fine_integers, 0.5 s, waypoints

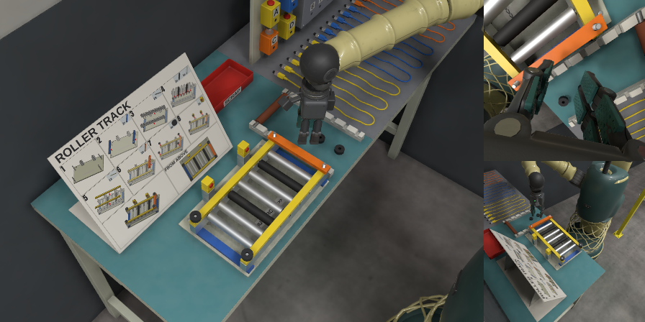R 663 -152 122, 1 0 -100, 46 -89 0, 42. Base. Camera 424 652 1151, 27 -51 -82, -88 -47 0
66255,-15198,12228,-30491,-7498,-106,4165,0,0,0

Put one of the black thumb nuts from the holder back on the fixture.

65478,-20138,12228,-23280,-21127,-58,4220,-56,7,-2
